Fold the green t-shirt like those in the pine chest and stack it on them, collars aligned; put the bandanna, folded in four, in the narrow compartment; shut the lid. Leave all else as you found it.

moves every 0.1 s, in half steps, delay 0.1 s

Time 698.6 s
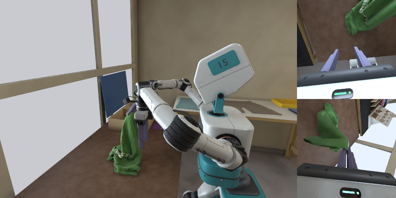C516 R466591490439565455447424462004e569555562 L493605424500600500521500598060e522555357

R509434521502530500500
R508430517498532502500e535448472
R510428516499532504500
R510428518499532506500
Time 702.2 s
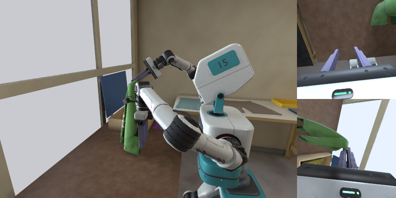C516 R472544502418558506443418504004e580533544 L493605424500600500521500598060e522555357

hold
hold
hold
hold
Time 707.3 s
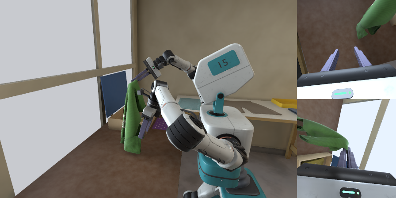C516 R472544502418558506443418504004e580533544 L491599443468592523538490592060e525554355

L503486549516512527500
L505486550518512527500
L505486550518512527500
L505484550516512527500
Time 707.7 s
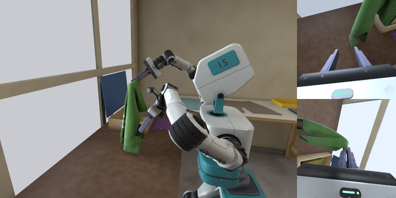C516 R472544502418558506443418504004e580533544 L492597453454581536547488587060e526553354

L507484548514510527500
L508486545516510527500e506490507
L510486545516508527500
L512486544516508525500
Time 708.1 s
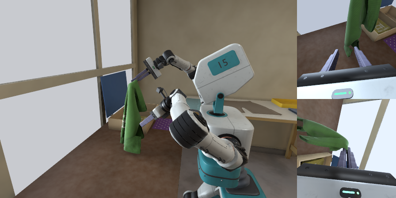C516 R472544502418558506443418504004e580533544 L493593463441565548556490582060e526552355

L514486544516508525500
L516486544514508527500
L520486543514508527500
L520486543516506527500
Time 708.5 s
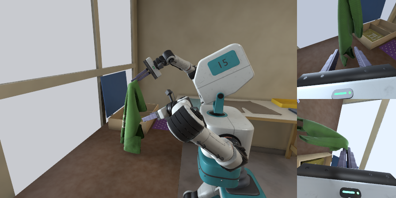C516 R472544502418558506443418504004e580533544 L497590473433546558563493578060e525550360

L519486541516506527500
L521484540514508527500e488494546
L523484540514508527500e489496552
L525486537516508525500e486500555
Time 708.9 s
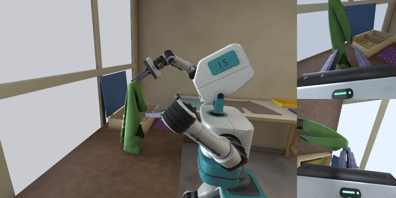C516 R472544502418558506443418504004e580533544 L502587483429522567568499573060e521548373

L515492523509506514500e491502535
L506496507503502505500e496502511
hold
hold
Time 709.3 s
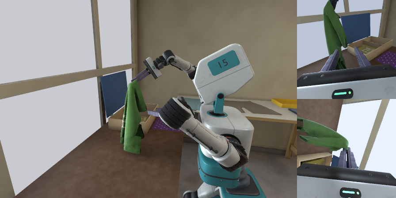C516 R472544502418558506443418504004e580533544 L504586486429514569570500571060e520548378

hold
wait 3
L475502518500494500500
L450502534500490500497
L445504539500488500500
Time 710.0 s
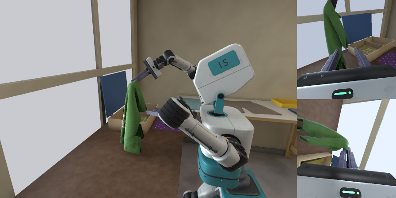C516 R472544502418558506443418504004e580533544 L499586490427514566567500574060e519549382

L452502533500488500500
L461502527500490500500
L468502522500490500497
L476502514500488500500
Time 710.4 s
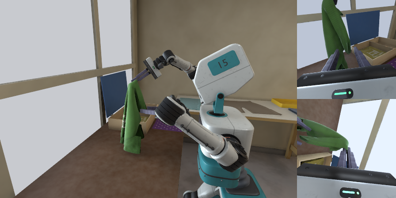C516 R472544502418558506443418504004e580533544 L490586496422514561561500579056e517550388

L485502507500490500500
L495500503500494500500
hold
hold
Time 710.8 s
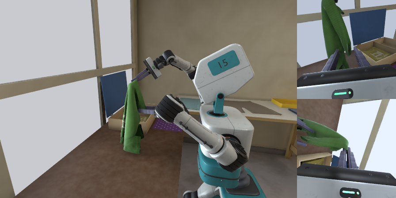C516 R472544502418558506443418504004e580533544 L487587497418514556556500583056e518550394

L500500500500500500482
hold
hold
hold
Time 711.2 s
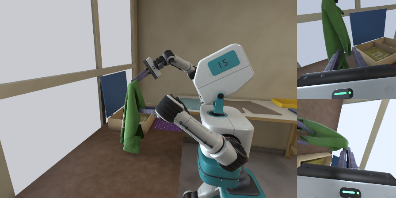C516 R472544502418558506443418504004e580533544 L487587497418514556556500583038e518550394

L500500500500500500482
hold
hold
hold
L500500500500500500490
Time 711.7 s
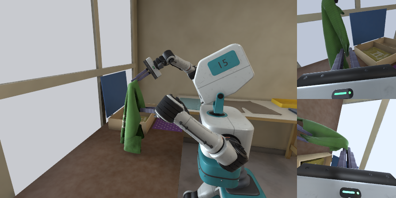C516 R472544502418558506443418504004e580533544 L487587497418514556556500583020e518550394

L500500500500500500490
L500500500500500500495
L500500500500500500495
L500500500500500500495
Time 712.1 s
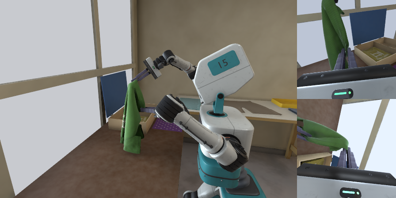C516 R472544502418558506443418504004e580533544 L487587497418514555556500583010e518550394

hold
hold
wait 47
R501494504500502500500 L491486479490502502500
R504490509 L483472461480502504500
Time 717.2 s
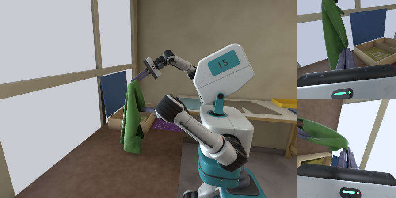C516 R472544502418558506443418504004e580533544 L487586497418515556556501583003e518550394

R506488509500502498500 L479466453477500505500
R505488511 L480468457476500503500
R503488512500502498500 L478466458476500503500
R504490509 L479466460476500503500
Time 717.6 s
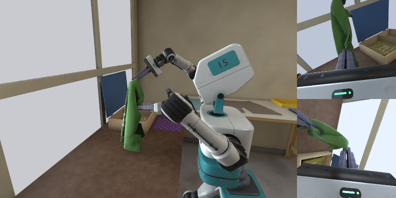C516 R473541504419559507442419505004e580533544 L483579487418522553557517581003e522545382

R504490509500504498500 L482466465476500503500e530478462
R505490511 L483464469477500505500e530478471
R504492509 L481464471477500505500e528482477
R505492511498502498500 L483464477476500503500
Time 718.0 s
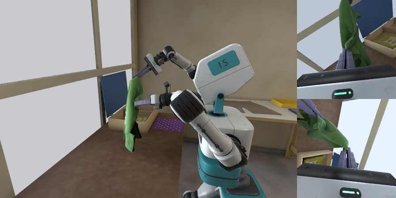C516 R474539506420559508441420506004e580533543 L479571479417528549556534576003e529541373

R505492511 L486462483476502503500
R505494511500502498500 L486462485476504501500
R503494512 L486462485475504499500
R504494509500502498500 L486462485475504499500
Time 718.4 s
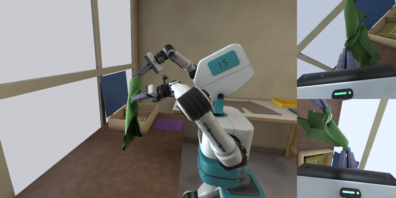C516 R475537509421561509440420507004e580533543 L475562475418537544558549566003e534537370

R505494511500504498500 L485460487476504501500
R504494509500504498500 L485460487476504501500
R504496509500502498500 L485460489476506501500
R505496511500502498500 L486458491476506501500
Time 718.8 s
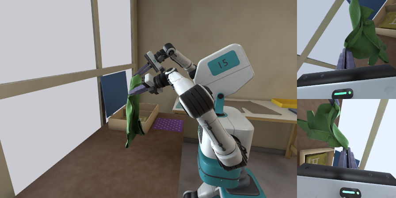C516 R476536511422562510439422509004e580533543 L472553472420545539560560553003e535536372

R505494511500502498500 L486458491475504499500
R505496511500502498500 L488460492478504501500
R504496509500502498500 L493474495486504501500e488504519
R504496509500502498500 L495490497e484510510
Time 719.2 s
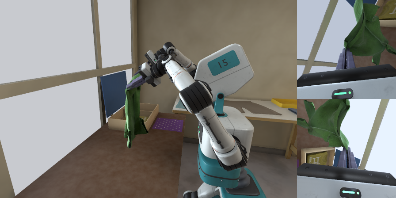C516 R477536513423563511438422509004e581533543 L469545470421551535561567542003e536534376

R503498505 Le491504504
hold
hold
L500500500
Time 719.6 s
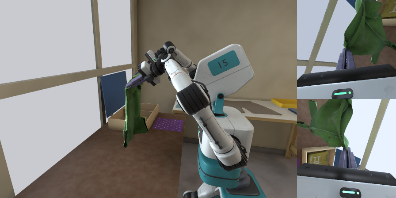C516 R477535514424564512437423510004e581533543 L469545470421551534562567541003e534536377

hold
hold
hold
hold
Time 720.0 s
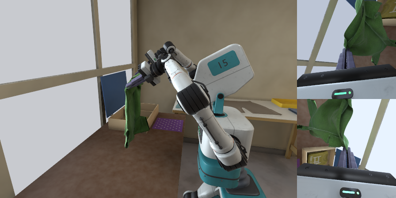C516 R477535514424564512437423510004e581533543 L469545470421551535562567541003e534536377

hold
hold
hold
hold
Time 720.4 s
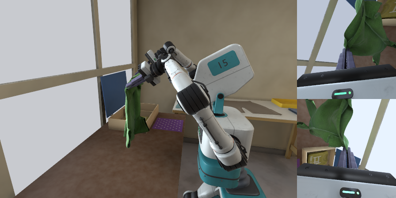C516 R477535514424564512437423510004e581533543 L469545470421551535562567541003e534536377

hold
hold
R500500500
hold
